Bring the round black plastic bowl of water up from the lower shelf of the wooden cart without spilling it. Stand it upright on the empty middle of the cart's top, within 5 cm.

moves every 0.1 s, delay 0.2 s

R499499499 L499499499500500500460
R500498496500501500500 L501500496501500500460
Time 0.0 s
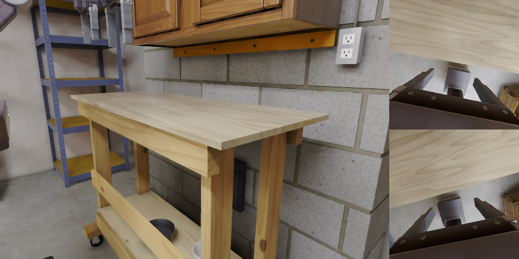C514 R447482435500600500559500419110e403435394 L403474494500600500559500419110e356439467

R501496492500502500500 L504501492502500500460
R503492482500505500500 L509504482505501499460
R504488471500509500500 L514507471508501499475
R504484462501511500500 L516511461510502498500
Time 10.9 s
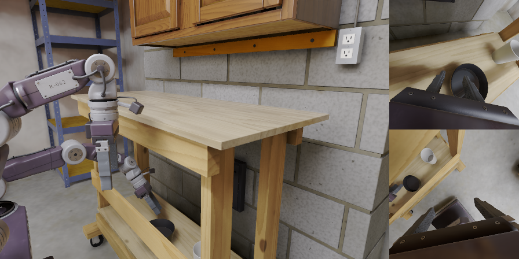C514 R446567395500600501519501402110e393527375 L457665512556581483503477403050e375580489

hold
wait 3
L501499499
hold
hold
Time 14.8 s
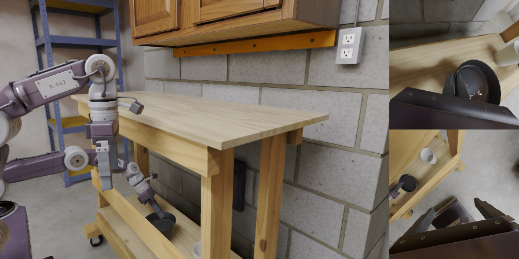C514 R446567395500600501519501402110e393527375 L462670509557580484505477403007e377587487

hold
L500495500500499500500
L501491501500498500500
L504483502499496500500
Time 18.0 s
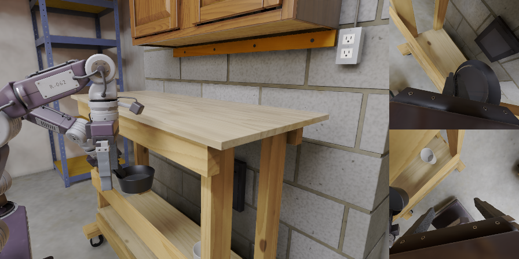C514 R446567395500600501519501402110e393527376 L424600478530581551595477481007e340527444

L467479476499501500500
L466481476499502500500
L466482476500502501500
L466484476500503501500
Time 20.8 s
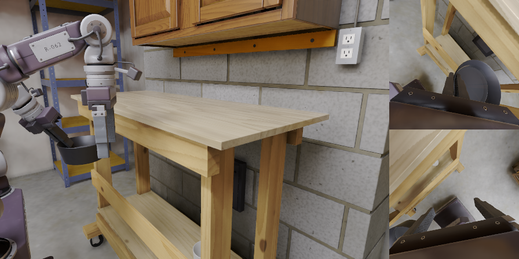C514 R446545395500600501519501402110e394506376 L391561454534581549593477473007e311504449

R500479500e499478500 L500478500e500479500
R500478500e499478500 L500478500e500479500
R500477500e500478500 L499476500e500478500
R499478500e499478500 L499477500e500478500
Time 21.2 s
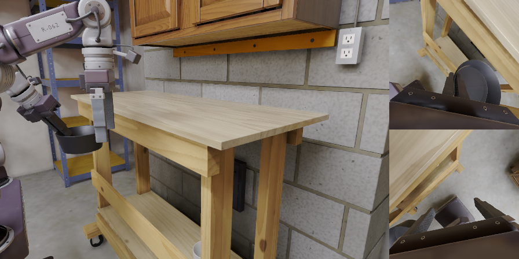C514 R446537395500600501519501402110e394499376 L391553454534581549594477473007e311497449

R499478500e499478500 L500477500e500479500
R499478501e499479500 L500478500e500479500
R500477501e500479500 L500477500e500479500
R500479500e499478500 L499478500e500479500
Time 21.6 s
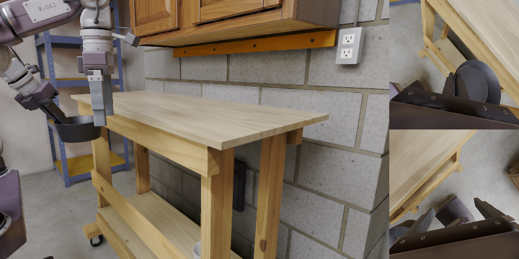C514 R446526395500600501519501402110e394488376 L391542454534581549593477473007e311485449

R500478500e499478500 L499477500e500479500
R499477500e499478500 L500477500e500479500
R499477500e499478500 L500477500e500479500
R500478500e499478500 L499478500e500479500
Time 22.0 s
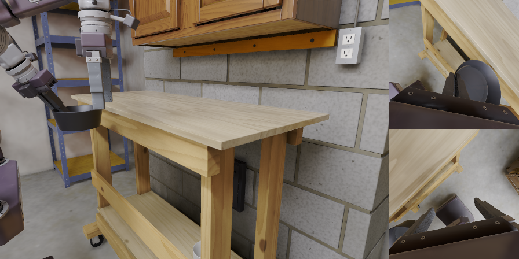C514 R446517395500600501519501402110e394478376 L391533454534581549593477473007e311476449

R500479500e499478500 L499478500e500478500
R500478500e499478500 L500477500e500478500
R499477500e500478500 L500476500e500478500
R499477500e499478500 L500477500e500479500
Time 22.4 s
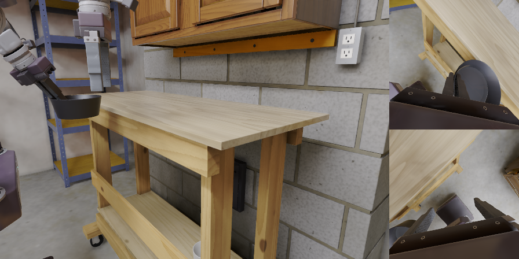C514 R446509395500600501519501402110e394471376 L391525454534581549593477473007e311469449

R500478501e499478500 L499478500e500479500
R500478501e499478500 L499477500e500478500
R500479500e498478499 L500478500e500478500
R499482500e497477499 L500481500e500478500
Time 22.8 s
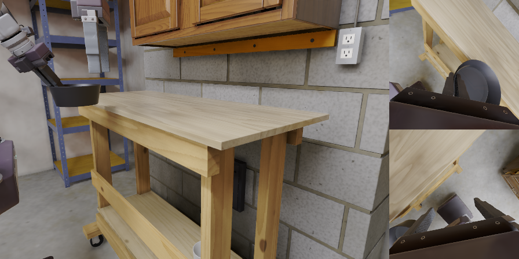C514 R446498395500600501519501402110e394460376 L391514454534581549594477473007e311457449

R499486500e496480499 L499485500e500481500
R500489500e497487499 L499489500e500487500
R500493500 L499493500
hold
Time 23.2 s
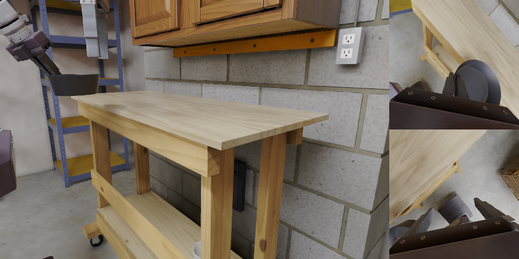C514 R446491395500600501519501402110e393451375 L391507454534581549593477473007e311449449

R499499500
hold
hold
hold
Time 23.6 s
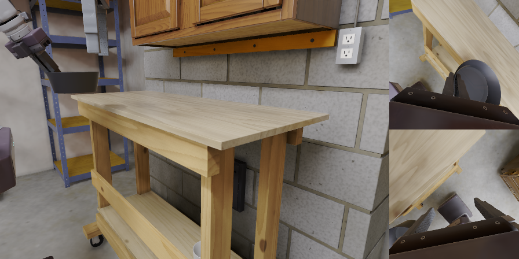C514 R446491395500600501519501402110e393451376 L391507454534581549593477473007e311449449

L503498503
L507498506500499499500
L512497510500497499500
L518497514500497499500
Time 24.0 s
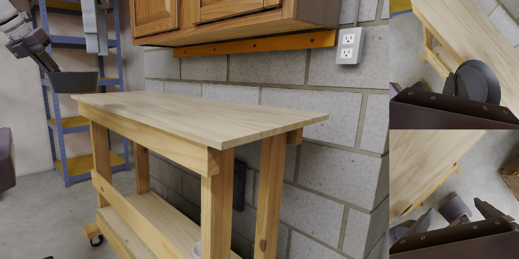C514 R446490395500600501519501402110e393451376 L392506455534581549594477473007e312449448

L525496520500497499500
L530496525500496499500
L533496528501496499500
L534496529501497498500
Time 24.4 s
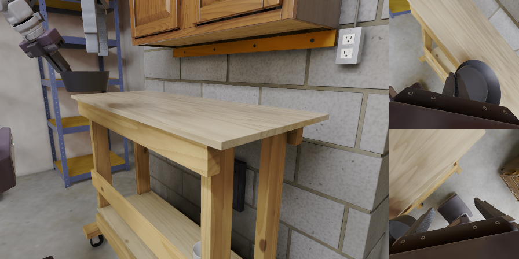C514 R446490395500600501519501402110e393451376 L400506462531581550595478478007e320449445

L534497529500497498500
L534498529500498498500
L534499530501499499500
L534500530
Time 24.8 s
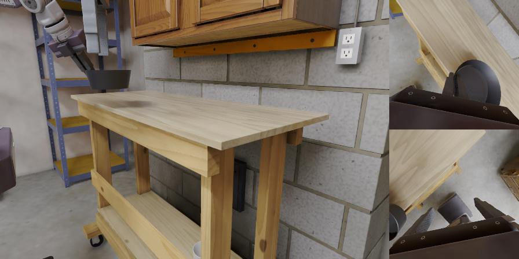C514 R446490395500600501519501402110e393451376 L415505474528581551596478483007e334450444

L533501530501500498500
L533502530
L533503530
L533504530
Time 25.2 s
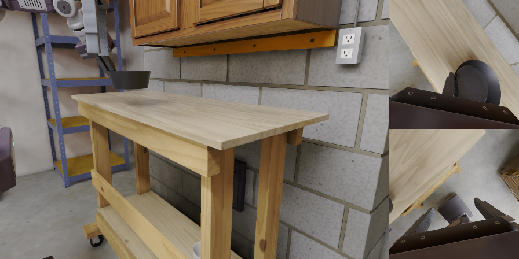C514 R447491395500600501519501402110e393451376 L428506485527581552596478484007e345453446

L531507528
L528509525501502499500
L522512519
L516513514500501498500
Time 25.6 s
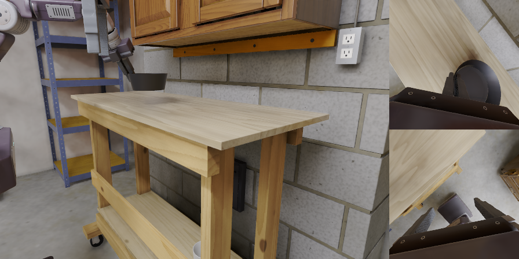C514 R447491395500600501519501402110e393451376 L443510499528581552596478484007e363464453

L510513509
L506513506
L503512503
L501509501
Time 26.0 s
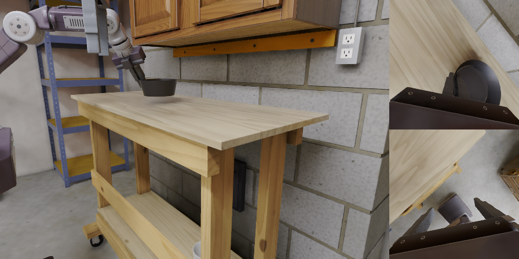C514 R447490395500600501519501402110e393451375 L449516505529581552596477482007e367468455

L500507500
L499505500
L499503499
L499501499
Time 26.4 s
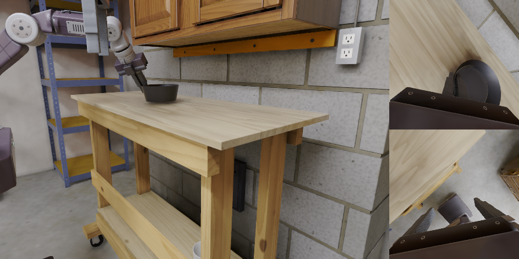C514 R447490395500600501519501402110e393451375 L450521506529580552596477482007e368468456

L499500499
L499499500
hold
hold
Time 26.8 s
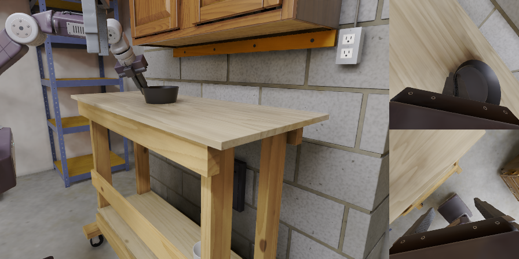C514 R447490395500600501519501402110e393451375 L450522506529581552596477482007e368468456

hold
hold
hold
hold
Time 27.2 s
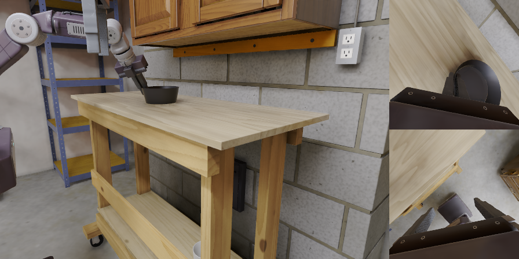C514 R447490395500600501519501402110e393451376 L450522506529581552596477482007e368468456

hold
hold
L498499500
L498500500
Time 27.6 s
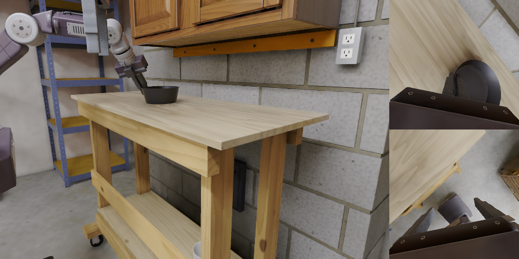C514 R447490395500600501519501402110e393451375 L450522506529581552596477482007e368468456

L499501500
L499499500
hold
hold
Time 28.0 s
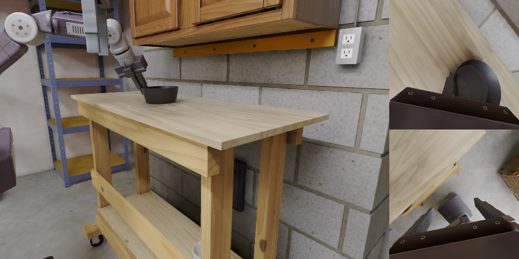C514 R446490395500600501519501402110e393451375 L450522506529580552596476482007e368468456

hold
hold
hold
L499499500500500500523
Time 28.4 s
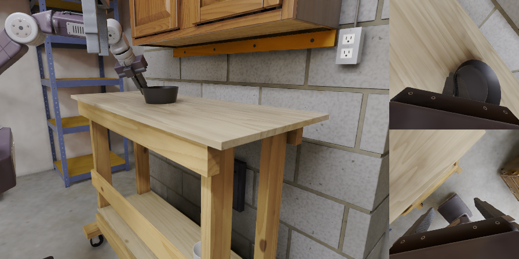C514 R447490395500600501519501402110e393451376 L450522506529581552596477482007e368468456

hold
hold
hold
L499499500501500500510
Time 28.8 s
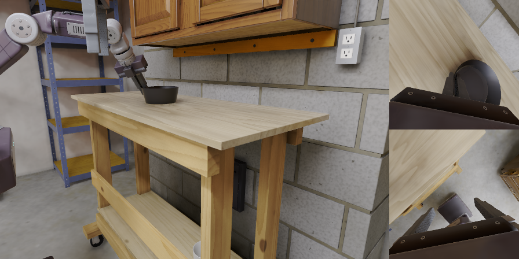C514 R447490395500600501519501402110e393451376 L450522506529581551596477482028e368468456

L498497497
L496493494500500500520
L492485488
L488478481500500500540
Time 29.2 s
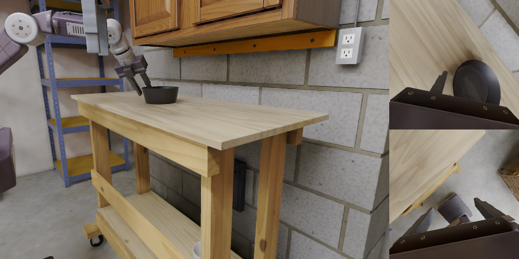C514 R447490395500600501519501402110e393451376 L450522505529580552596477482040e368468455

L485472475500500500540
L483469472500500500521
L483470473
L485474477
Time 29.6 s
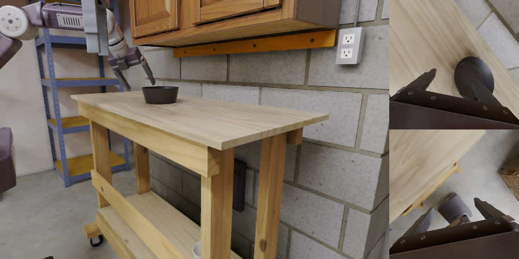C514 R446490395500600501519501402110e393451376 L445512496529580552596477482100e361462450

L489480483
L492486488
L495492493
hold
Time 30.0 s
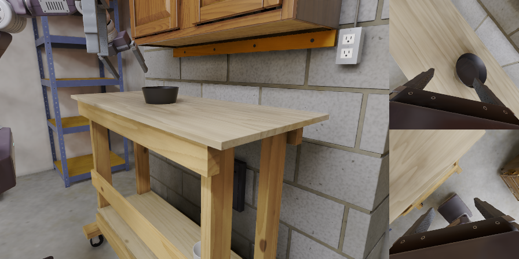C514 R446490395500600501519501402110e393451376 L440502487529580552596477482110e357459447

hold
L499500501
hold
hold
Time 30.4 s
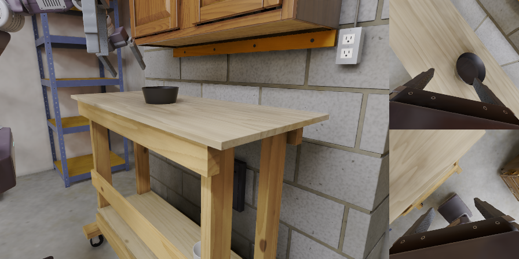C514 R447490395500600501519501402110e393451376 L439501486529580552596477482110e357459447

hold
L499500500
hold
hold
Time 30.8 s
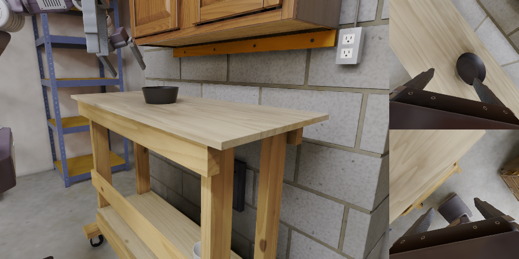C514 R447490395500600501519501402110e393451376 L439501486529580552596477482110e357459447

hold
hold
hold
hold
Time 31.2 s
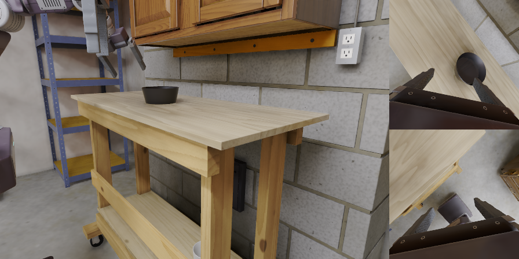C514 R447490395500600501519501402110e393451376 L439501486529580552596477482110e357459447

hold
hold
hold
hold
